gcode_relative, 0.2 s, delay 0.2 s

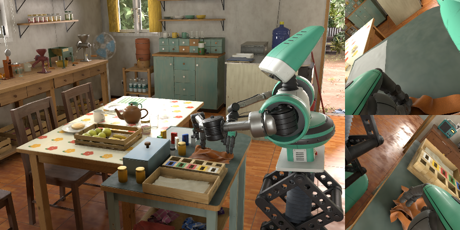R 343 -195 843, 1 -1 -100, -5 100 -1, 72, tips 15 4 125, 23 91 126, 6 91 125, -10 40 66, -21 39 59. L 508 -201 837, -1 0 -100, -24 97 0, 0, tips 15 -40 124, 24 -47 125, 6 -49 126, -10 -43 56, -22 -42 51. Base. Camera -79 1595 1594, 38 -88 -29, -92 -39 -2

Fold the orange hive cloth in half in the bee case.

T1 G91 G1 X0.1 Y-0.1 Z0.9 A0.0 B0.0 C0.0 S62.6
T1 M100 (thumb) 0.2 1.6 -0.1
T1 M100 (index) 0.0 -1.3 0.0
T1 M100 (middle) 0.0 -4.3 0.0
